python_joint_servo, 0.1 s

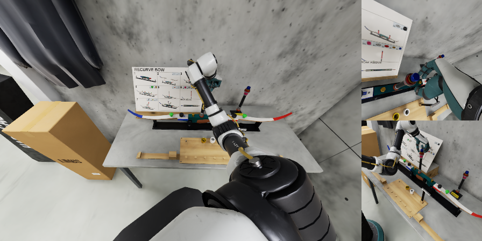R joints 37 35 90 -2 -110 54, 477 -540 347, 0 0 -100, 30 -95 0, 32, tips 15 24 124, 24 71 126, 6 70 126, -10 40 66, -21 39 59. Torso joints 442. Base. Head -34 47. Camera 59 -52 756, 56 -38 -73, -57 -82 0
arm.servo_j([0.652, 0.619, 1.575, -0.043, -1.917, 0.936])
arm.gripper.move(0.032)
arm.move_thumb(0.015, 0.024, 0.124)
arm.move_index(0.024, 0.071, 0.126)
arm.move_middle(0.006, 0.070, 0.126)
arm.move_ring(-0.010, 0.040, 0.066)
arm.move_little(-0.021, 0.039, 0.059)
torso.move(0.442)
base.move(0.000, 0.000, 0.000)
head.move(-0.601, 0.820)

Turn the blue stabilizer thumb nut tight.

arm.servo_j([0.719, 0.598, 1.456, -0.070, -1.846, 0.888])
arm.gripper.move(0.030)
arm.move_index(0.024, 0.069, 0.125)
arm.move_middle(0.006, 0.070, 0.125)
arm.move_ring(-0.010, 0.040, 0.067)
